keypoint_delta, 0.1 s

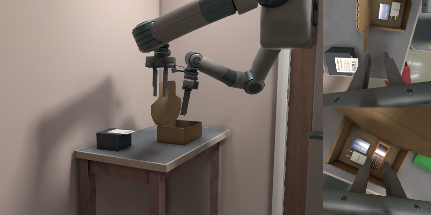R 109 257 1757, -17 98 8, 18 -5 98, 30. L -8 156 1625, -3 100 -9, 97 1 -23, 30. Base. Camera 392, 0 13 99, 100 0 0

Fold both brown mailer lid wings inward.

R500500500500501501500501501 L482498525491500490499500511 B500500500
